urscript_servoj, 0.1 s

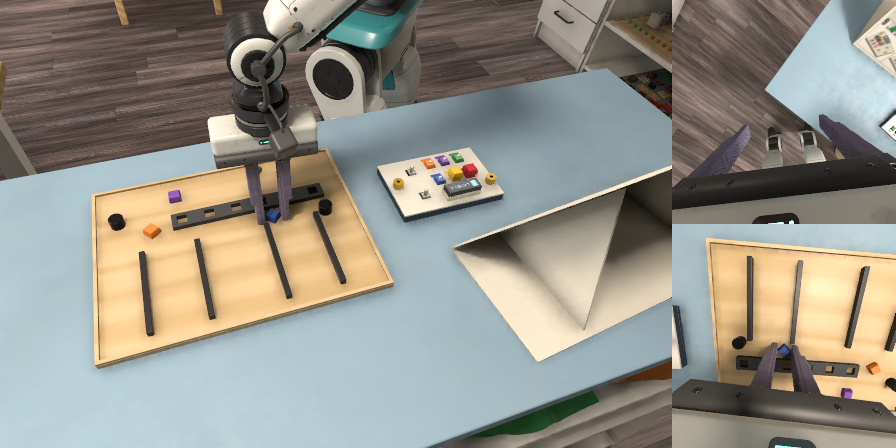R joints 106 46 115 102 85 52 -92, 73 -636 22, 0 0 -100, -77 -63 0, 25. L joints 99 12 -87 88 99 -95 77, 441 0 234, 0 0 -100, 0 -100 0, 128. Torso joints 390. Base. Camera 342 -1037 552, -25 60 -76, 91 41 3
servoj([1.8516, 0.7947, 2.0096, 1.7726, 1.4851, 0.9118, -1.6094]) # right
rq_move(206) # right
servoj([1.7245, 0.2090, -1.5173, 1.5394, 1.7192, -1.6600, 1.3421]) # left
rq_move(0) # left
set_torso([0.390])
set_base([0.000, 0.000, 0.0000])

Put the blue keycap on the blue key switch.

servoj([1.8687, 0.7734, 1.9737, 1.7899, 1.4743, 0.9350, -1.6032]) # right
rq_move(212) # right
servoj([1.7243, 0.2101, -1.5172, 1.5401, 1.7192, -1.6598, 1.3419]) # left
set_base([0.000, 0.000, -0.0001])
